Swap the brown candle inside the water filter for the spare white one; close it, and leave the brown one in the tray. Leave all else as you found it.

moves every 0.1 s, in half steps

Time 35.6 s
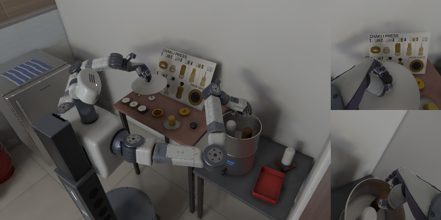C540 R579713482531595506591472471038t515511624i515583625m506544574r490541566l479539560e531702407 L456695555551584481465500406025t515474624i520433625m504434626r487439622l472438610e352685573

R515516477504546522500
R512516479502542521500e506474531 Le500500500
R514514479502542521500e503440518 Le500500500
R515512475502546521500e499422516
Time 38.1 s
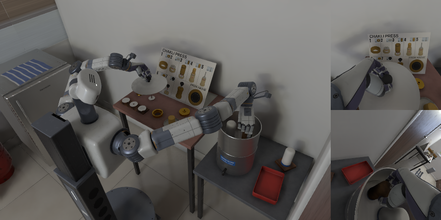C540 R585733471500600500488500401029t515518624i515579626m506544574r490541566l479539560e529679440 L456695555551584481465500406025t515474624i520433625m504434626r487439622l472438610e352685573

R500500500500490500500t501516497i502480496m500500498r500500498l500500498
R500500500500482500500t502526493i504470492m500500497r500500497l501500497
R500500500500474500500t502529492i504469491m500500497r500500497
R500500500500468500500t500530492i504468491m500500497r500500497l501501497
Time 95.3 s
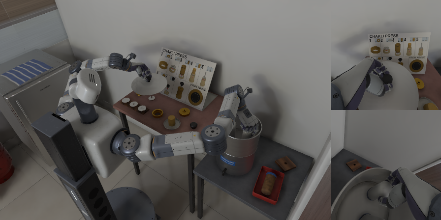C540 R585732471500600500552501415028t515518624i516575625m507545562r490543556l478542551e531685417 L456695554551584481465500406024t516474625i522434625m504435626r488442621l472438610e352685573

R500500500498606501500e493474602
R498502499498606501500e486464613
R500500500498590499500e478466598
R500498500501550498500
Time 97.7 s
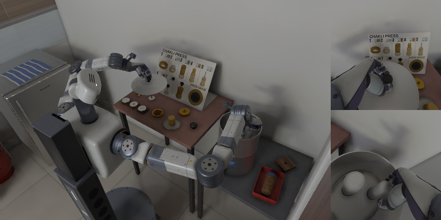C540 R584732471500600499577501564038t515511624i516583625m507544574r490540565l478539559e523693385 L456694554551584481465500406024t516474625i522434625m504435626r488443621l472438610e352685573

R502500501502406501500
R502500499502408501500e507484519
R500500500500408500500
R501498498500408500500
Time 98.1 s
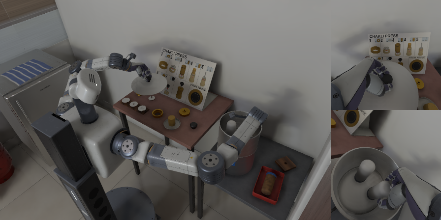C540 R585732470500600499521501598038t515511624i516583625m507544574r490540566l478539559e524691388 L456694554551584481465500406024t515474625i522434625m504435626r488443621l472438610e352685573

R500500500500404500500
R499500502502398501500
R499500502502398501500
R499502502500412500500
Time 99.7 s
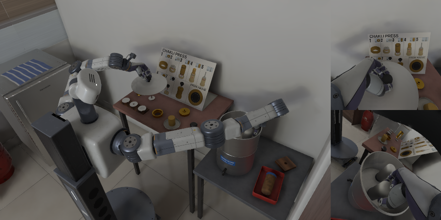C540 R585732471500600500425500566031t515516624i515578625m507544574r490540566l478539559e532689429 L456695555551584481465500406024t515474625i522434625m504435626r488443620l472438610e352685573

R498498499500508500500i500495500
R500500500500514500500t500504500i500501500
R501500498500528500500i501496500
R501500498500548500500t501510499i501489499m500500498r500501498l501500498
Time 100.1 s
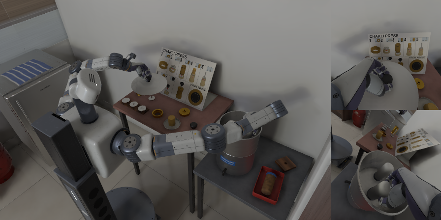C540 R585732471500600500437500577028t514517624i515577626m507544574r490540566l478539559e532688422 L456695555551584481465500406024t515474625i522434625m504435626r488443620l472438610e352685573

R501500498500574500500t502516497i502482497m500500497r500500497
R501500498500596500500m500500497l501501497e475502370
R499500498501604498500t503518497i502481496m500500497r500500497
R499500498501604498500t502517497m500500497r500500497l500500498
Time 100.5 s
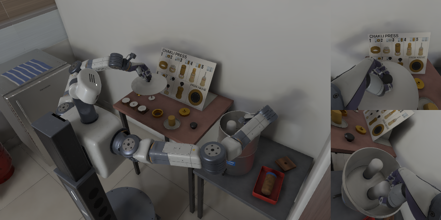C540 R585732471500600499498501600027t514519624i515576626m507544570r490540562l479540556e528689397 L456695554551584481465500406024t515474625i522434625m504435626r488443620l472438610e352685573

R499500498502600501500m500500497r500500497l500500498
R500500500502598501500m500500497r500500497l500500498
R500500500501596498500
R500500500499594498500m500500497r500501497l500501498
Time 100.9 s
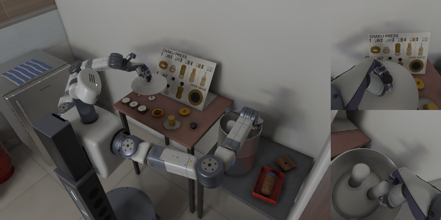C540 R585732471500600500563500578026t514519624i515576626m507544566r491540559l479540554e523693385 L456694554551584481465500406024t515474625i522434625m504435626r488443620l472438610e352685573

R500500500500594500500
R500500500500598500500
R500500500498604499500t503517497m500501498r499501499l500501498e515468540
R500500500498606499500
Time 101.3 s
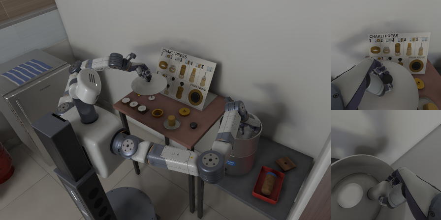C540 R585732471499600501599501517027t515519624i515576626m507545563r490541557l478541551e525691389 L456694554551584481465500406024t515474625i522434625m504435626r488443620l472438610e352685573

R500500500498606499500
R500500500498608499500r500502499
R500500500498610501500e520460602
R500500500498608501500
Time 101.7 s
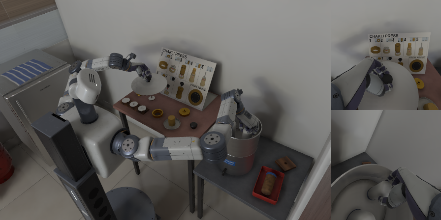C540 R585732471500600501583501444027t515518624i515575625m507545563r490543556l478542551e529683405 L456695554551584481465500406024t515474625i522434625m504435626r488443620l472438610e352685573

R500500500496608501500
R500500500496610501500e506490610
R500500500498608501500
R501502498498608501500e493492610
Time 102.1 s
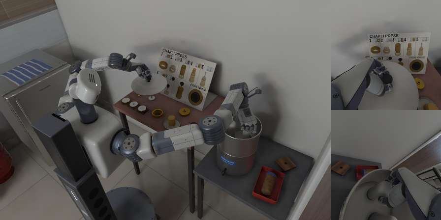C540 R585733471500600500520500402027t515518625i515575625m507545563r490543556l478542551e531681427 L456695555551584481465500406024t515474625i522434625m504435626r488443620l472438610e352685573

R501502498498596501500e484480606
R500498500498558499500
R500498500500520500500
hold
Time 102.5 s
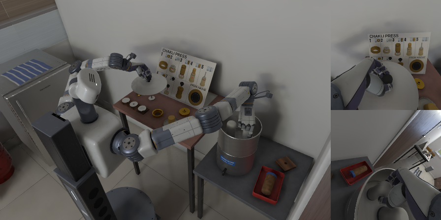C540 R585732471500600500484500401027t515518625i515575625m507545563r490543556l478542551e529679440 L456695555551584481465500406024t515474625i522434625m504435626r488443620l472438610e352684573

hold
R500500500500496500500t502512498i501488498
R500500500500490500500t500503500i500497500
R501500498500474500500t500498500i500501500
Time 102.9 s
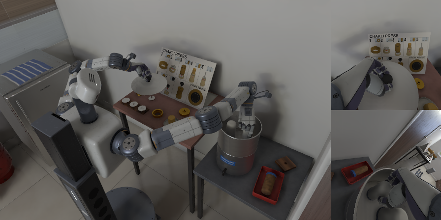C540 R585732471500600500490500401029t516517625i515576626m507545563r490543556l478542551e529678439 L456695555551584481465500406024t515474625i522434625m504435626r488443620l472438610e352684573

R501500498500452500500t499496500i500503500e500476458
R501500498500426500500t499494500i500506500m500500501r500499501l500500501
R500500500500404500500t499494500i500507500m500499505r500498504l500498504
R498500499500392500500t500496500i500504500m500500506r500499503l501497504e503504395 Lt505474491i498517494r500500499
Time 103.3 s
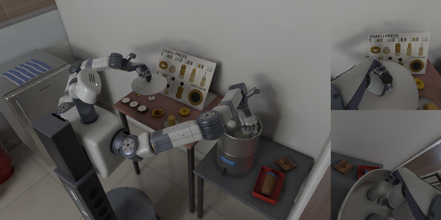C540 R585733471500600500536500407037t515511625i515582626m507545564r490542557l478541552e529674427 L456695555551584481465500406024t515474625i522434625m504435626r488443620l472438610e352685573

R498500499500392500500t500499500m500500506r500498506l500499504e503528390
R500500500502394501500m500500506r500500504l500500502e499548389 Li498518494m501508496r500497501
R500500500502392501500r500500504l500500502
R500498500500392500500m500499503r500500502
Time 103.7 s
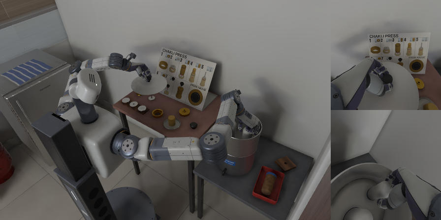C540 R585733471499600500595501469039t515510625i515583626m507544573r490541563l478539556e528682404 L456695555551584481465500406024t517474625i520433625m504435626r488442620l472438610e352685573

R498498499500392500500r500500502l501500502 Lt502475491i500517494r500499501
R500500500502392501500r500500502
R501502498502394501500r500500502l500500502
R501502498502398501500r500499501
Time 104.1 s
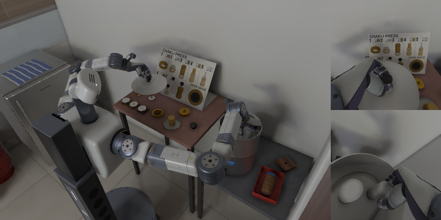C540 R585732471500600499589501545038t515510625i515583626m507544574r490541566l478539558e524691388 L456695554551584481465500406024t516474624i521433625m504435626r488442621l472438610e352685573

R501502498502404501500m499500501l500500501
R500500500502408501500l501500501
R500500500502408501500
R500502500500408500500e514482531
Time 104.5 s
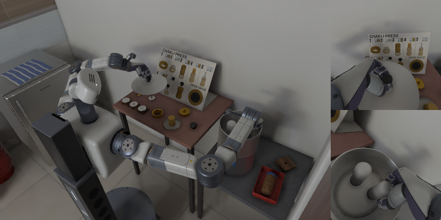C540 R585732471500600500542500591038t515510625i515583626m506543575r490540566l479539559e523693386 L456695554551584481465500406024t516474624i521433625m504435626r488442621l472438610e352685573

R502500499500406500500
R502498501500404500500
R499500502500400500500
R499500502502396501500 Lt502475492i499517495m501507497r500501500
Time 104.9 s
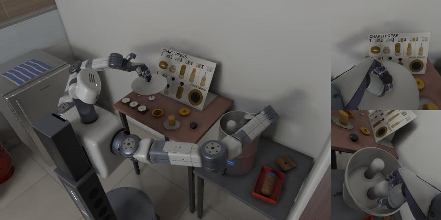C540 R585732470500600499473501596038t515510625i515583626m506544575r490540566l479539559e528688399 L456694554551584481465500406024t516474624i521433625m504435626r488442621l472438610e352685573

R499500502502406501500
R499500502500420500500
R500500500500432500500
R498500499498456499500
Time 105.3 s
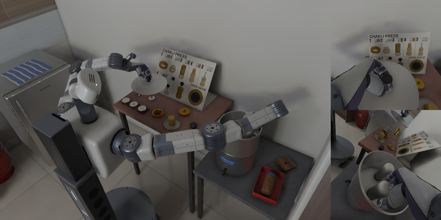C540 R585732471500600501427499568038t515510625i515583626m506544575r490540566l479539559e532688424 L456695555551584481465500406024t516474624i521433625m504435626r488443621l472438610e352685573

R498502499498482499500
R499500496498496499500
hold
Rt500503500i500496500
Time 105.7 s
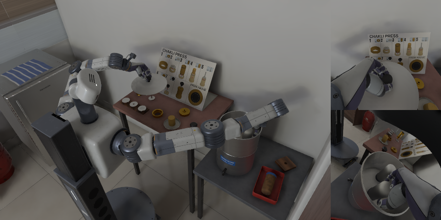C540 R585732470500600500424500565038t515510625i515583626m506544575r490540566l479539559e532689429 L456694554551584481465500406024t516474624i521433625m504435626r488443621l472438610e352685573

Rt500504500
R500500500500502500500i500496500
R500500500500504500500t500503500i500495500
R501500498500506500500t500504500i500495500
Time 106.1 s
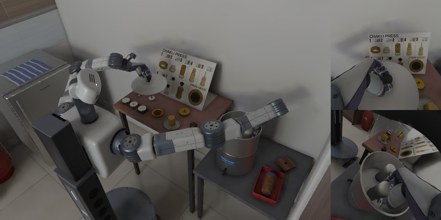C540 R585732471500600500425500566031t515515625i515577626m506543575r490540566l479539559e532689428 L456695554551584481465500406024t516474624i521433625m504435626r488443621l472438610e352685573

R500500500500508500500i500494500
R500500500500512500500t500504500i500499500
R501500498500528500500t500502499i500497499
R502500499500546500500t501509498i501490498m501500498r500500498l500500499
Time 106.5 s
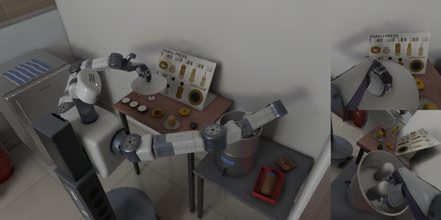C540 R585733471500600499436500577029t515517624i515577625m506543574r490540566l479539559e532688422 L456695555551584481465500406024t516474624i521433625m504435626r488443621l472438610e352685573

R501500498500572500500t501515497i501483497m501500497r500500497l500500497e487498386
R501500498500594500500t502517497i502481496m500500497r500500497
R499500498501604498500i502481496m500500497r500500497l501500497
R501500498501604498500m500500497r500500497
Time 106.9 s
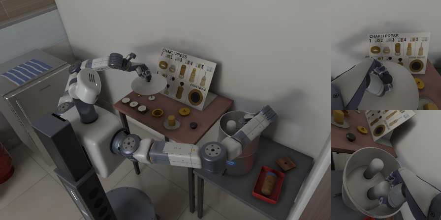C540 R585733471500600499496501600027t515518624i515576625m506544570r490540562l479539556e528690398 L456695554551584481465500406024t516474624i521433625m504435626r488443621l472438610e352685573

R501500498502602499500m500500497r500500497l501501498
R499500498502598499500m500500497r500500497l500500498
R499500498500594500500
R501498498500594500500m500500497r500501497l500500498
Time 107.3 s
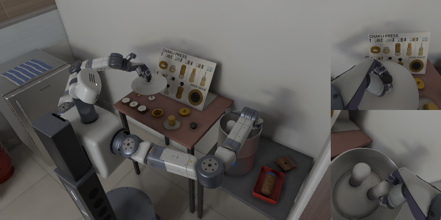C540 R585733471499600500561501579027t515518624i516576625m506544567r490540559l479540554e523694385 L456695555551584481465500406024t516474624i521433625m504435626r488443621l472438610e352685573

R501498498500596500500
R500500500498600499500m500500497l500501498e507482519
R500500500498602499500
R500498500498606499500m500501498r499501499l500501499e521460558
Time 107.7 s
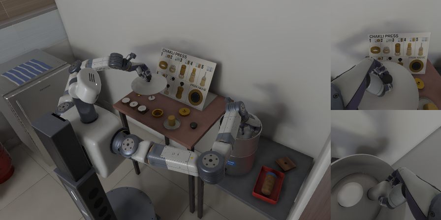C540 R585733471499600501598501520027t515518624i516575625m506544564r491541557l479541552e525691388 L456695554551584481465500406024t516474624i521433625m504435626r488443621l472438610e352684573

R500500500498608499500 Lt502475492r500501499
R501498498496610499500
R501498498496608499500r500502499l500501500
R500498500498610499500e515464604
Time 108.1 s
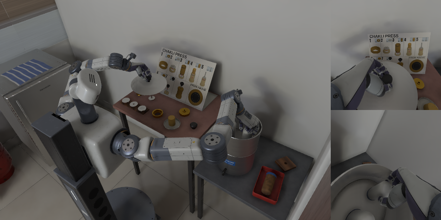C540 R585733471500600501583501445027t515518624i516575625m506545563r490542556l478542551e529684405 L456695555551584481465500406024t515474624i521433625m504435626r488444620l472438610e352685573

R500500500498608499500 Lm501509496r499496502
R500498500498606501500
R500498500498608501500 Lm500508497r499498501
R500502500498608501500e493496608
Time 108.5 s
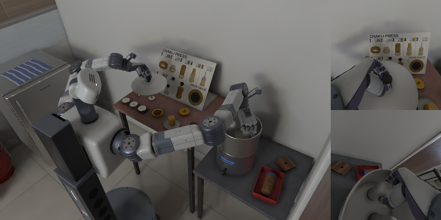C540 R585733471500600500521500402027t515518624i516575625m506545563r490543556l478542551e531681426 L456695555551584481465500406024t514473624i521433625m504435626r488442621l472438610e352685573

R498502499498598501500e483478608
R500498500498560499500
R500498500501522498500
hold
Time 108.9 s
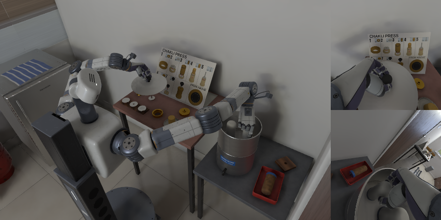C540 R585733471500600500484500401028t515517624i516575625m506545563r490543556l478542551e529679440 L456695554551584481465500406024t514473624i521433625m504435626r487442621l472438610e352685573

R501498498500500500500
hold
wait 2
Lt505475492m501509496
hold
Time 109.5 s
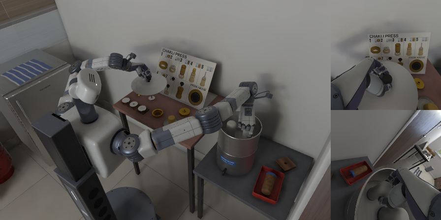C540 R585733471500600500484500401028t515517624i516575625m506545563r490543556l478542551e529679440 L456695554551584481465500406024t514473624i521433625m504435626r487442621l472438610e352685573

R501498498
hold
hold
R501498498500496500500t502512498i501488498
R501498498500490500500t500504500i500496500
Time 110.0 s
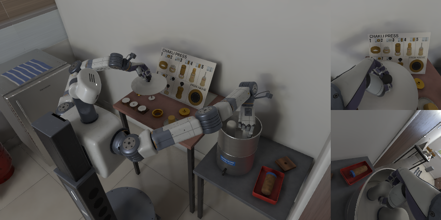C540 R585733471500600500485500401028t515517624i515575625m506545563r490543556l478542551e529679440 L456695555551584481465500406024t514474624i521433625m504435626r487443620l472438610e352685573

R500498500500474500500t500499500i500501500
R500498500500452500500t500497500i501503500e500476463 Lr500499500
R501498498500426500500t500495500i501505500m500500501
R499498498500404500500t499494500i500506500m500499505r500499502l500500503
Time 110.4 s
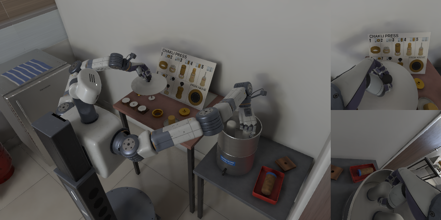C540 R585733470500600500510500401032t515515624i516577625m506545563r490543556l478542551e529675432 L456695555551584481465500406024t515474624i521433625m504435626r488443620l472438610e352685573

R498500499500394500500t500496500m500500506r500498506l501498505e503504395
R500502500500390500500t500499500m500500506r500499504l501497504e501526388
R499502502502392501500m500500506r500499506l501498504e499548389
R500500500502392501500m500499505r500499505l501499503
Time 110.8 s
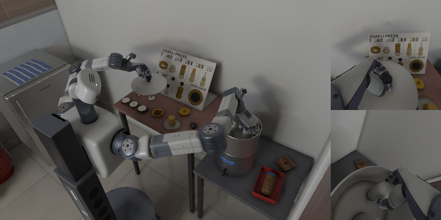C540 R585733471500600500583500444038t515511624i515582625m506544571r490541561l479539556e529679409 L456695554551584481465500406024t515474624i521433625m504435626r488443620l472438610e352685573

R501498498500394500500l500500502
R498498499500392500500l500500502
R498500499502392501500r500500501
R501502498502394501500
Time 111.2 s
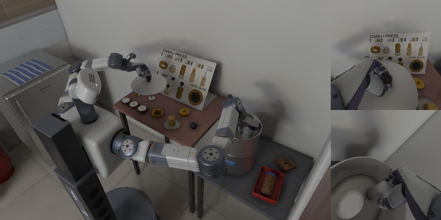C540 R585732471500600499598501518037t515511624i515583625m506543574r490540565l479539559e525689390 L456694554551584481465500406024t515474624i521433625m504435626r488443620l472438610e352685573

R501502498502398501500
R500502500502402501500
R500500500502408501500
R502500501500408500500
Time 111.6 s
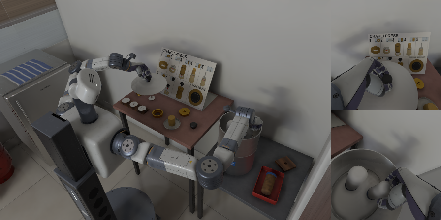C540 R585732470500600500563500578037t515511624i515583625m506543574r490540566l479539559e523694385 L456695554551584481465500406024t515474624i521433625m504435626r488443620l472438610e352685573

R500500500500408500500e514480531
R500500500500406500500
R502498501502406501500
R500502500500400500500
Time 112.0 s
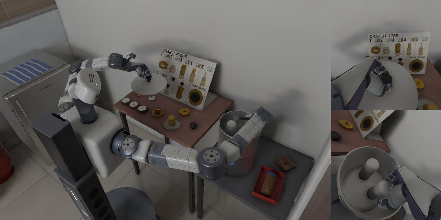C540 R585732470500600499501501600037t515511624i515583625m506543574r490540566l479539559e527689394 L456694554551584481465500406024t515474624i521433625m504435626r488443620l472438610e352684573

R499500502500396500500
R499500502502408501500
R499500502500422500500
R501500498498432499500
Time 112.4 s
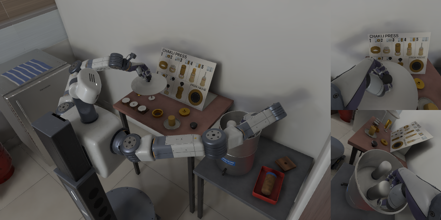C540 R585733470500600501439500579037t515511624i515583625m506543574r490540566l479539559e532688417 L456695555551584481465500406024t515474624i521433625m504435626r488443620l472438610e352684573

R498500499498454499500
R498500501498482501500
hold
hold
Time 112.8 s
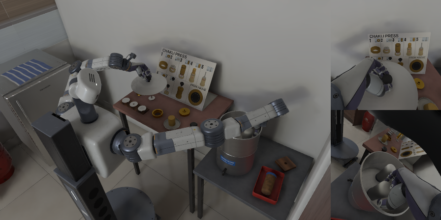C540 R585732471500600500424500565037t515511624i515583625m506543574r490540566l479539559e532689430 L456695554551584481465500406024t515474624i521433625m504435626r488443620l472438610e352684573

R501500498500500500500
hold
Rt500505500i500495500
hold
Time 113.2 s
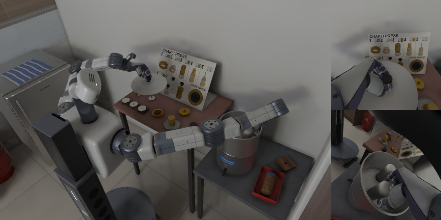C540 R585732471499600500424500565037t515511624i515582625m506543574r490540566l479539559e532689430 L456695555551584481465500406024t515474624i521433625m504435626r488443620l472438610e352684573

R500500500500504500500i500495500
Rt500504500i500495500 Lt505475492r501500500
R501500498500506500500i500495500
R501500498500508500500t500504500i499500500
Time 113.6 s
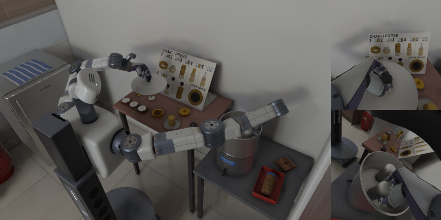C540 R585732471499600500426500567029t515516624i515577626m506543574r490540566l479539559e532689428 L456695555551584481465500406024t516474624i521433625m504435625r488443620l472438610e352685573

R501500498500518500500t500502500i500497500
R501500498501534498500t501508499i501490499m500500498r500500498l500500498
R501500498501556498500t502514498i502483497m500500497r500500497l501500497
R501500498500580500500t502516497i502481496m500500497e483498378
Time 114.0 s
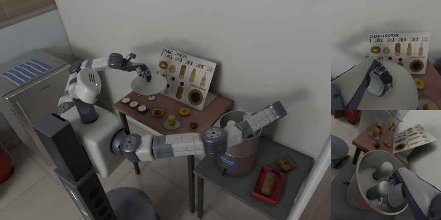C540 R585732471500600500444500583027t515518624i515576626m506543572r490540564l479539558e532689414 L456695555551584481465500406024t516474624i521433625m504435625r489443620l472438610e352685573

R501500498500596500500t501517497i501480496m500500497r500500497l501501497
R501500498500602500500m500500497r500500497
R501500498501602498500i502481496m500500497l500500498
R501500498501598498500m500500497r500500497l500500498
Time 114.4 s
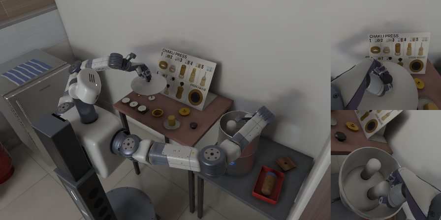C540 R585733471499600499511501599026t515519624i515576625m506543568r490540561l479540555e526691392 L456695555551584481465500406024t516474624i521433625m504435625r489443620l472438610e352685573

R501500498502596499500
R501500498501594498500m500500497r500501497l500501498
R501500498500594500500
R501500498500598500500
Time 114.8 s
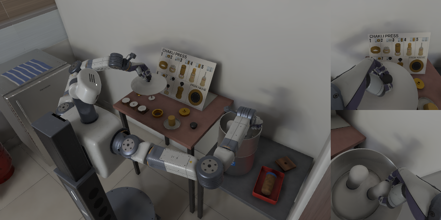C540 R585733471499600500571501570026t515519624i516576626m506543565r490541558l479541552e523694385 L456695555551584481465500406024t516474624i521433625m504435625r489443620l472438610e352685573

R501500498500600500500m500501498r499501499l500501499e508476523
R501500498500604500500
R502500499500606500500
R502500501498608499500m500501499r500501499
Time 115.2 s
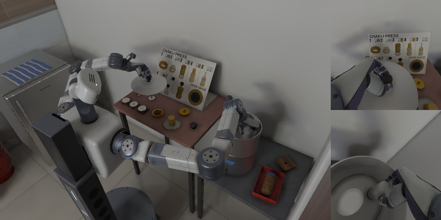C540 R585733471499600500600501504027t515518625i516576625m506544563r490542557l478542552e526688393 L456695555551584481465500406024t516474624i521433625m504435625r489443620l472438610e352685573

R501500498498608499500 Lt503475492m501507497r499500500
R501500498498608499500
R501500498500608500500e514472602
R501500498500606500500
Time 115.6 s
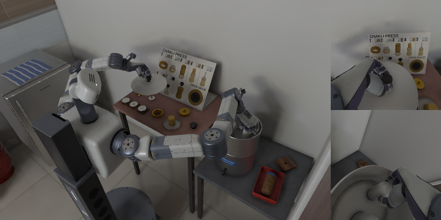C540 R585733471499600500574501432028t515517625i516575625m506545562r490542556l478542551e530682412 L456695555551584481465500406024t516474624i521433625m504435625r488443620l472438610e352685573

R501500498498606499500
R501500498498608499500e501500604
R499504498498608501500e489486609
R501500498500588500500e485480596
